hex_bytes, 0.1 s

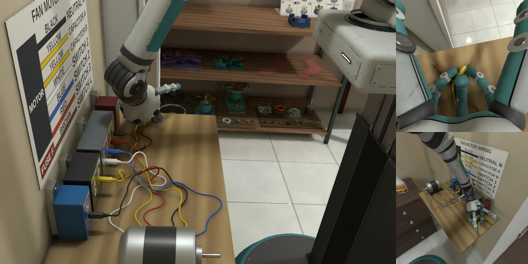R -107 534 917, 12 75 65, 47 53 -70, 89, tips 0 -119 127, 112 -36 129, 11 15 147, 12 -17 93, -18 -6 147. Base. Camera 556, 4 53 85, 100 -7 0

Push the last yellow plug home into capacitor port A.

7FC80880C8008008006FB800800800800800800800800800800800800800800800800800800
